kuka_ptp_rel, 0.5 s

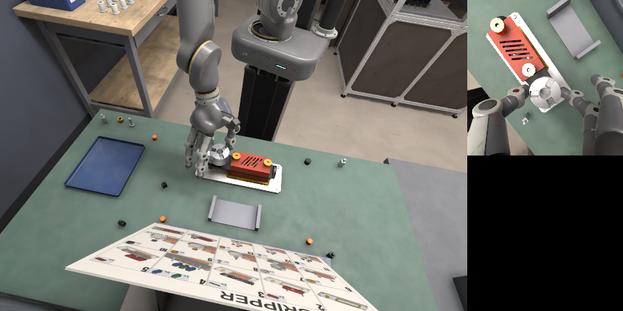R joints 40 33 37 136 -16 16 19, 446 38 94, 8 27 -96, 94 -35 -2, 53, tips 0 -39 175, 30 94 176, 0 37 177, -30 94 176. Torso joints 863. Base. Camera 817 231 641, -56 -22 -80, -47 88 9

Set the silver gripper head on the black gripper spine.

PTP_REL {A1 -1.75, A2 1.66, A3 -2.06, A4 -0.20, A5 -0.29, A6 -2.01, A7 0.75}
GRIP(37.6)
